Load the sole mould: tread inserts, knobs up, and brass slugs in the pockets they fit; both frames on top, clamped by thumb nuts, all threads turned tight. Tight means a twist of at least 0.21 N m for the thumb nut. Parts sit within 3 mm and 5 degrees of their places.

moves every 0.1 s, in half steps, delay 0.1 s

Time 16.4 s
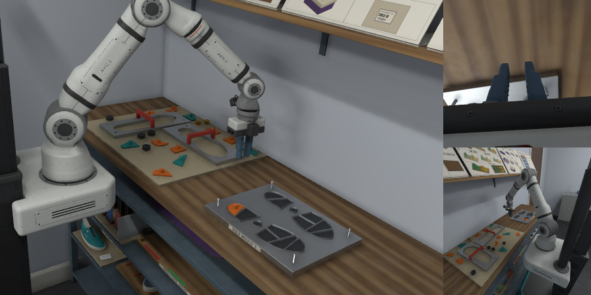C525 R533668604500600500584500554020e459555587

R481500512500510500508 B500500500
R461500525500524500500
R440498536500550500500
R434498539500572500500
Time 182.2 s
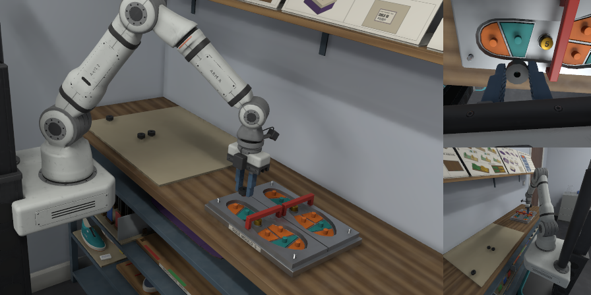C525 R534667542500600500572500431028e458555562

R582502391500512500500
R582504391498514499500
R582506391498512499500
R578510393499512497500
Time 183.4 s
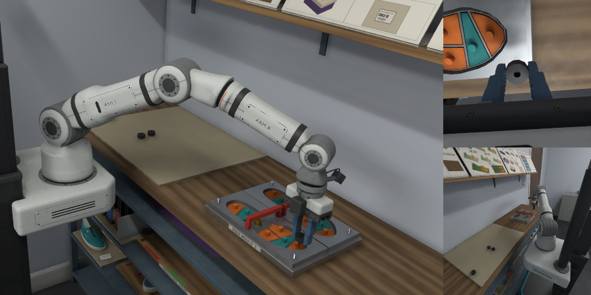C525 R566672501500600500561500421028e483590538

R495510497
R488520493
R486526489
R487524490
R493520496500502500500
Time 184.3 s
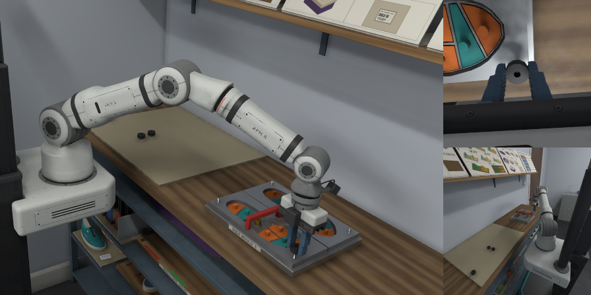C525 R563679499500600500560500420028e483591536

R500516500
R500510500
hold
hold
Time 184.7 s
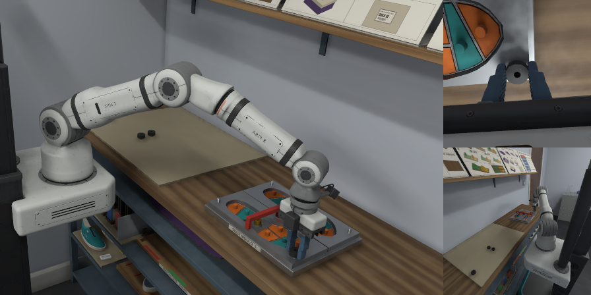C525 R563682499500600500560500420027e484592536

R500502500500500500510
hold
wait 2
R500500500
hold
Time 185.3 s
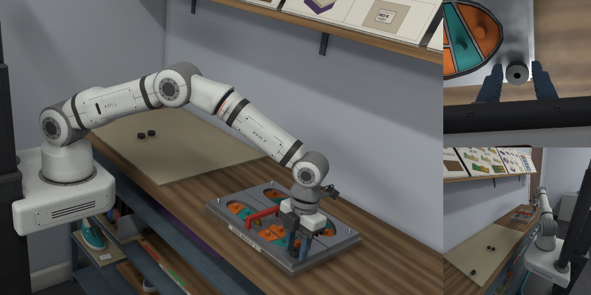C525 R563682499500600500560500420037e484592536

hold
R498500499
R498500499500500500463
hold
hold
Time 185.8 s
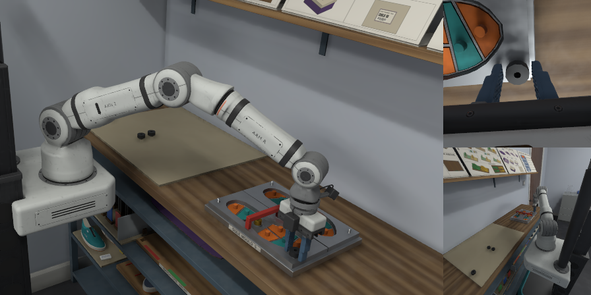C525 R563682499500600500560500420037e484592536

hold
hold
hold
R500498500500526500500
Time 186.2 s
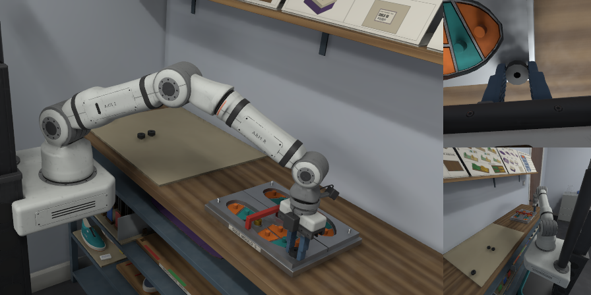C525 R563682499500600500560500420027e484592536

R500498500500572500500
R500498500500610500500
R500498500500624500500
R499498502500626500500
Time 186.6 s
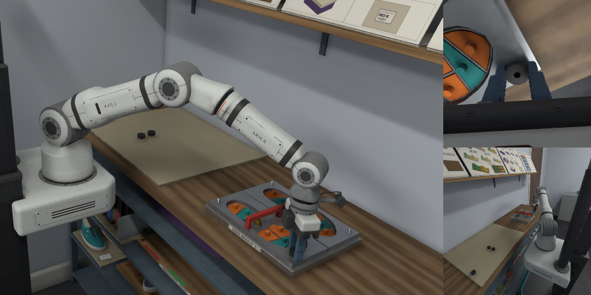C525 R563682499500600500511500401027e484592536

R499498502500626500500
R499498502502626501500
R499498502502628501500
R499498502500628500500
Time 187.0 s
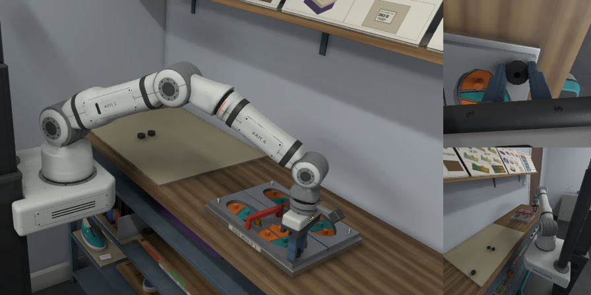C525 R563682499500600500431500428027e484592536

R499498502500626500500
R501498503502626501500
R501498503502626501500
R501498503500626500500
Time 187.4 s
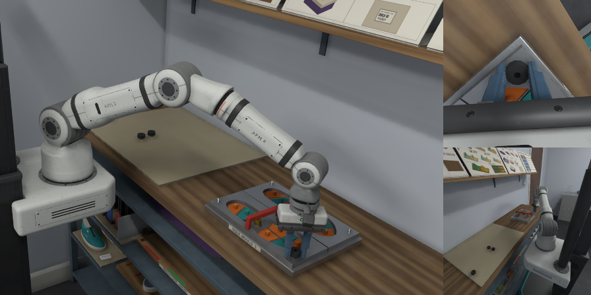C525 R563682499500600500400500508027e484592536

R501498503500626500500
R501498503500628500500
R502498504500628500500
R503498502502626501500
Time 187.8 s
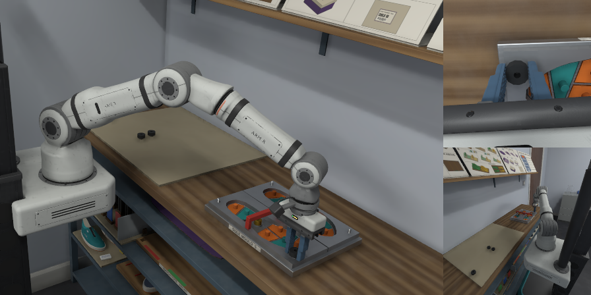C525 R563682499500600500443500582027e483592536

R503498502502626501500
R503498502500600500500
R502498501500554500500
hold
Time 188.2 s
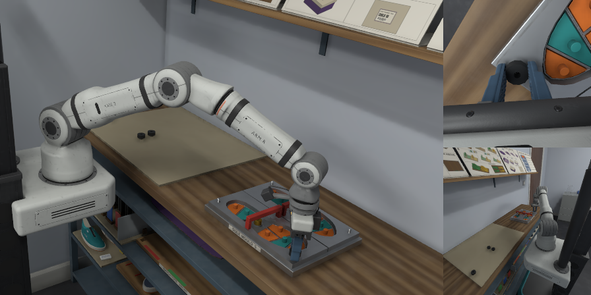C525 R563683499500600500518500598027e484592536

hold
hold
R502498501500498500510
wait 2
R502498501
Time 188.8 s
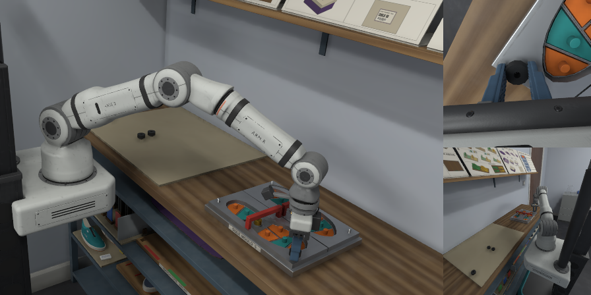C525 R563682499500600500518500598029e484592536

hold
hold
R500500500500474500500
R500500500501428498500
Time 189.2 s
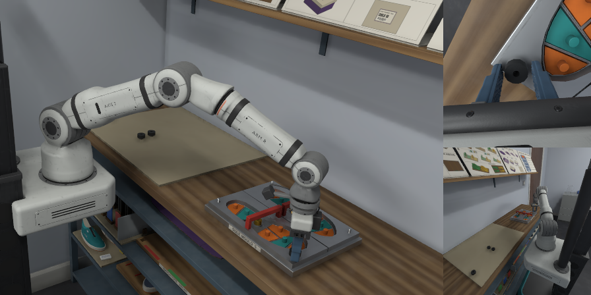C525 R563682499500600500517500599037e484592536

R500500500501390498500
R498498499500376500500
R500498500500372500500
R500500500500372500500
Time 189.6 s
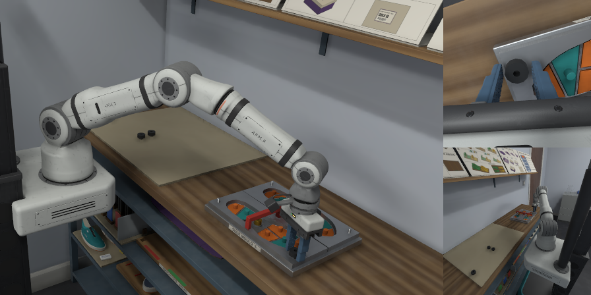C525 R563682499500600500446500584037e483592536

R500500500500374500500
R500500500500374500500
R500500500501374498500
R500500500501372498500
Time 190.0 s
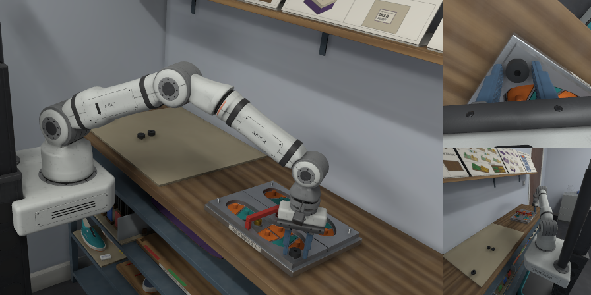C525 R563682499500600500401500511037e484592536

R498498499500372500500
R500498500500374500500
R500500500500374500500
R500500500500374500500
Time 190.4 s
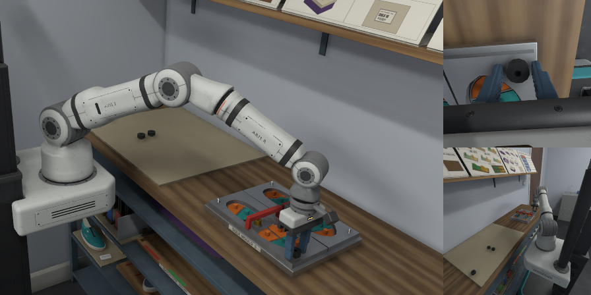C525 R563682499500600500429500430037e484592536

R498500499500372500500
R500500500501374498500
R500500500501374498500
R500500500498374499500
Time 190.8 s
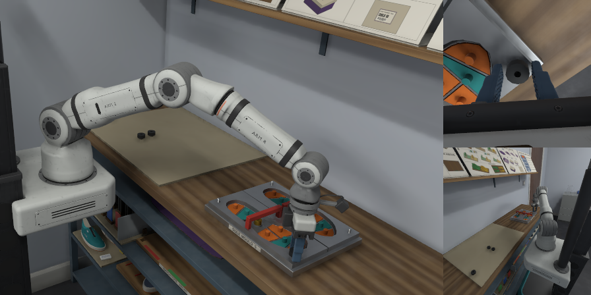C525 R563682499500600501509501400037e484592536

R500498500498372499500
R500500500500372500500
R500500500500374500500
R500500500500374500500
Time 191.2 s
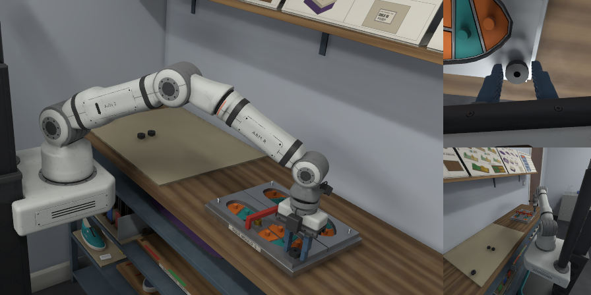C525 R563682499500600500583500445037e484592536

R500498500501374498500
R500500500501374498500
R498500499501374498500
R500500500498372499500
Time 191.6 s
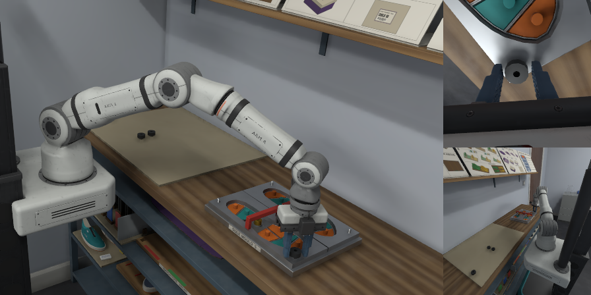C525 R563682499500600501596500529037e484592536

R500498500498398499463
R500500500500446500500
hold
hold
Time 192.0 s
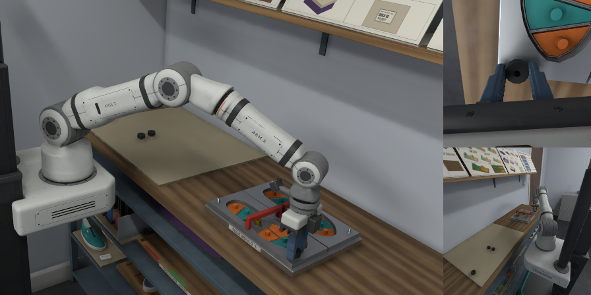C525 R563682499500600500565500576029e484592536

hold
hold
R502500501500526500500
R502500501500574500500
R502500501500612500500
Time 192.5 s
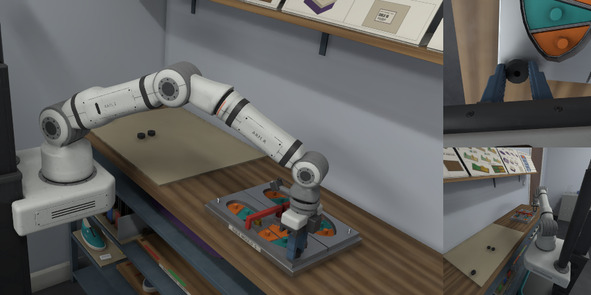C525 R563682499500600500569500572029e484592536

R502500501500626500500
R502500501500628500500
R502500501500628500500
R502500501500628500500
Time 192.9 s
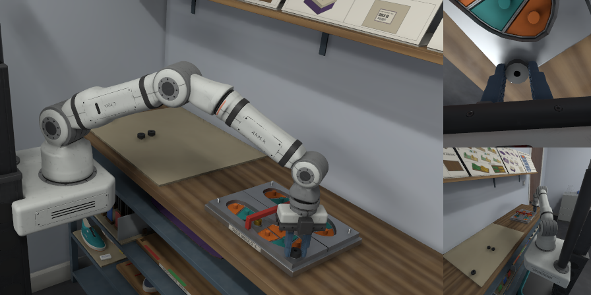C525 R563682499500600500600500500029e483592536

R500500500502628501500
R500500500502628501500
R500500500502628501500
R500500500501626503500
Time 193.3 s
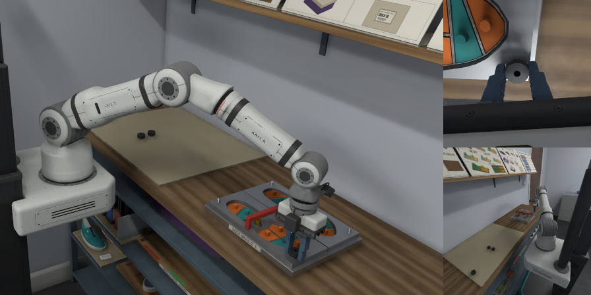C525 R563682499501600500563500422029e483592536

R500500500501626503500
R500500500502628501500
R502500501500628500500
R502500501500626500500
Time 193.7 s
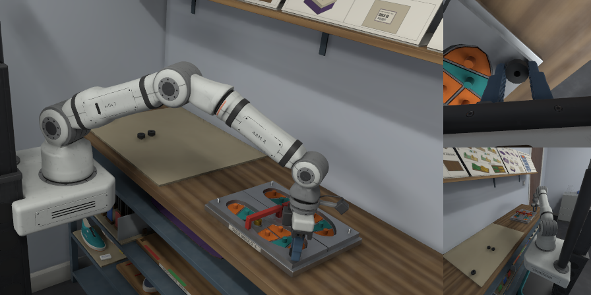C525 R563682499500600500479500402029e484592536

R502500501500626500500
R502500501500628500500
R502500501500628500500
R502498501500626500500
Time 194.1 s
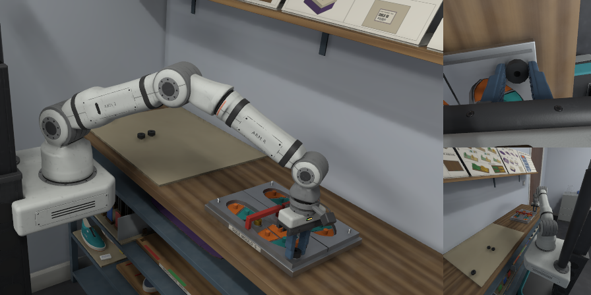C525 R563682499500600500411500454029e484592536

R502498501500626500500
R502498501500626500500
R502498501500628500500
R502498501502628501500
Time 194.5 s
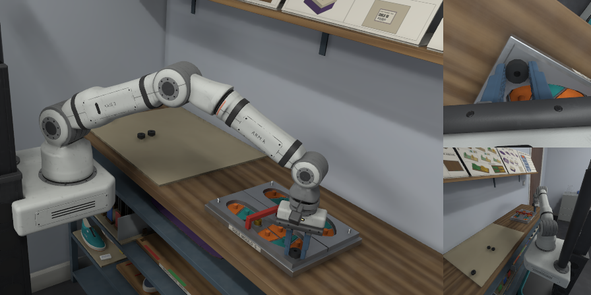C525 R563682499500600500408500540029e483592536

R502498501502626501500
R502498501500626500500
R502498501500628500500
R502498501500602500500
